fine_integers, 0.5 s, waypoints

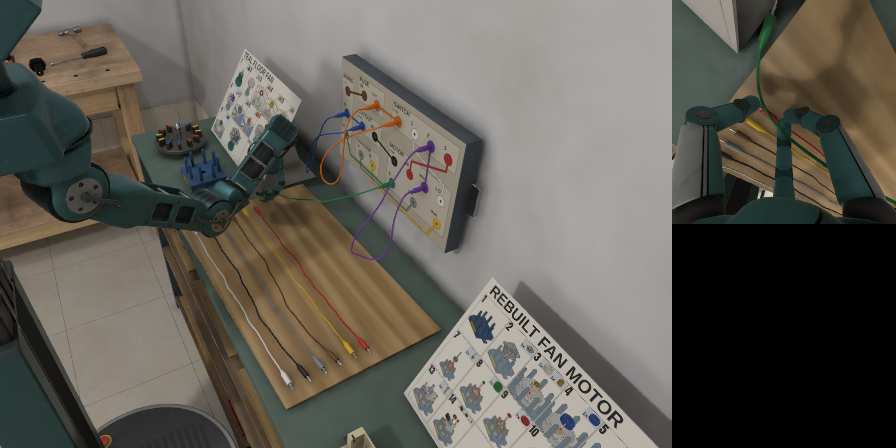R 525 272 907, -1 2 -100, 27 -96 -2, 22, tips 0 -41 153, 7 4 152, -7 4 152. Base. Camera 121 -834 1766, 38 67 -63, 88 -48 2
52524,27210,90740,-30946,-4334,79,2155,0,-4076,15271,700,404,15191,-726,419,15216,0,0,0

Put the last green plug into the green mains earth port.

52391,20597,92876,-29101,-1112,36,1901,0,-4107,15269,508,313,15100,-559,342,15074,20,0,1
